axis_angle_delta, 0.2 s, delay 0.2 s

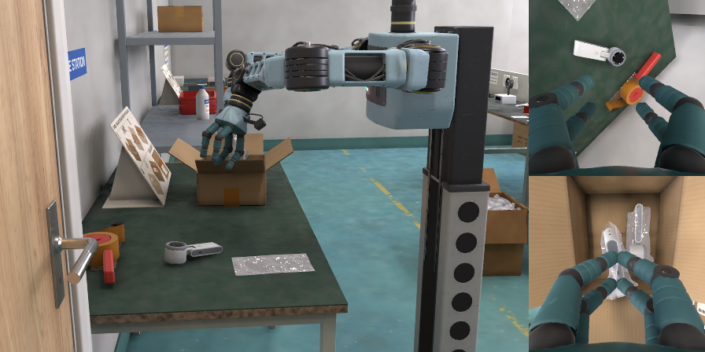R 460 -458 973, 1 25 -97, 100 -8 -1, 0, tips 19 -5 131, 19 7 131, -19 7 132, -19 -8 132. L 531 78 990, 41 32 -85, 52 69 51, 48, tips 18 32 131, 19 -32 131, -19 -33 131, -19 32 131. Base. Camera 540 1588 1328, -8 -97 -25, -100 8 -1

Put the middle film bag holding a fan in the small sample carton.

right position: 0.3 -0.5 -6.5; rotation: -1.00 0.01 0.03 4.1; thumb: 0.0 1.3 -0.7; index: 0.0 -2.1 -1.1; middle: 0.0 -2.2 -1.2; ring: 0.0 2.3 -1.3
left position: 0.9 -0.3 -1.9; rotation: -0.79 0.01 0.62 33.1; gripper: 4.8; thumb: 0.0 0.0 0.0; index: 0.0 0.0 0.0; middle: 0.0 0.0 0.0; ring: 0.0 0.0 0.0
base: 0.0 0.0 0.0
